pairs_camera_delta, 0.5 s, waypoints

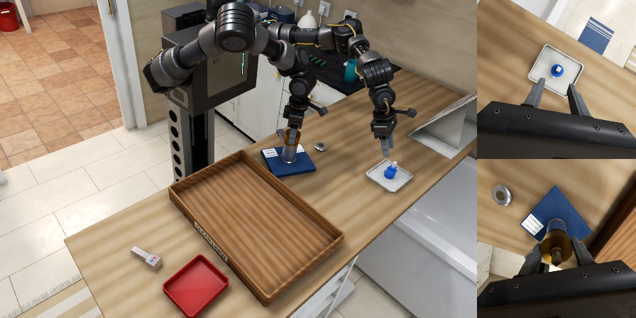R 194 -85 1223, -5 74 67, -23 65 -73, 55. L 534 -36 1216, 30 84 45, -56 54 -63, 44. Base. Camera 1728, 5 -74 -67

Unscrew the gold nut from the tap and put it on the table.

R: position x=+0 y=+0 z=+0 rotation rx=+3.3 ry=-50.7 rz=-45.7 grip=-10 | L: position x=+30 y=+24 z=-5 rotation rx=-0.6 ry=-1.7 rz=-3.1 | base forward=+0 left=+0 turn_left=+0.0
